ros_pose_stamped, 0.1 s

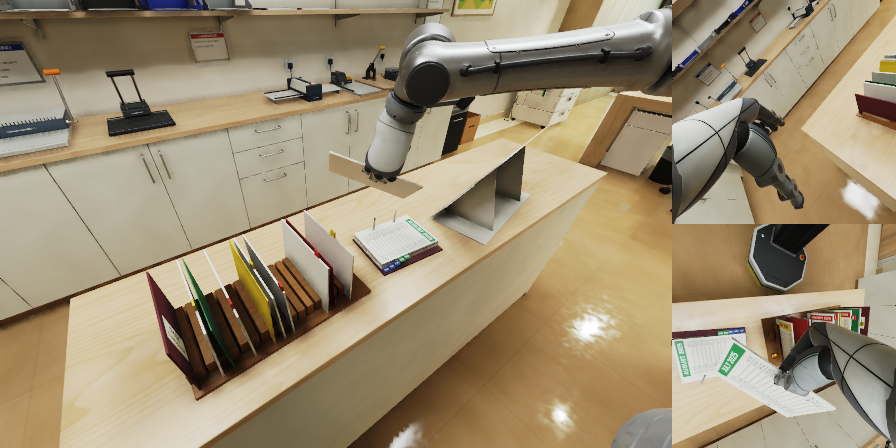R 633 -239 310, 73 -11 -68, -56 49 -67, 0, tips 18 44 134, 18 57 135, 7 49 67, -11 47 60. L 429 500 377, 0 0 -100, -100 -1 0, 104, tips 9 10 133, 25 -112 135, 6 -113 135, -11 -113 131. Base. Head -14 38. Camera 138 -19 586, 76 -19 -62, -24 -97 0
right_pose: {position: {x: 0.6329, y: -0.2392, z: 0.3099}, orientation: {x: -0.444, y: 0.802, z: -0.245, w: 0.318}}
right_gripper: {position: 0.0000}
right_thumb: {thumb_x: 0.0175, thumb_y: 0.0443, thumb_z: 0.1339}
right_index: {index_x: 0.0178, index_y: 0.0573, index_z: 0.1353}
right_middle: {middle_x: 0.0069, middle_y: 0.0486, middle_z: 0.0675}
right_ring: {ring_x: -0.0107, ring_y: 0.0471, ring_z: 0.0602}
left_pose: {position: {x: 0.4293, y: 0.5002, z: 0.3774}, orientation: {x: 0.709, y: -0.705, z: 0.001, w: 0.003}}
left_gripper: {position: 0.1037}
left_thumb: {thumb_x: 0.0088, thumb_y: 0.0100, thumb_z: 0.1331}
left_index: {index_x: 0.0249, index_y: -0.1124, index_z: 0.1349}
left_middle: {middle_x: 0.0065, middle_y: -0.1126, middle_z: 0.1353}
left_ring: {ring_x: -0.0113, ring_y: -0.1132, ring_z: 0.1313}
base: {forward: 0.0000, left: 0.0000, turn_left: 0.000}
head: {pan: -0.243, tilt: 0.662}

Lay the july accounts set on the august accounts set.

right_pose: {position: {x: 0.6385, y: -0.2913, z: 0.2794}, orientation: {x: -0.497, y: 0.711, z: -0.304, w: 0.394}}
right_thumb: {thumb_x: 0.0232, thumb_y: 0.0845, thumb_z: 0.1099}
right_index: {index_x: 0.0269, index_y: 0.0170, index_z: 0.1093}
right_middle: {middle_x: 0.0069, middle_y: 0.0485, middle_z: 0.0672}
left_pose: {position: {x: 0.4292, y: 0.4994, z: 0.3779}, orientation: {x: 0.709, y: -0.705, z: 0.000, w: 0.002}}
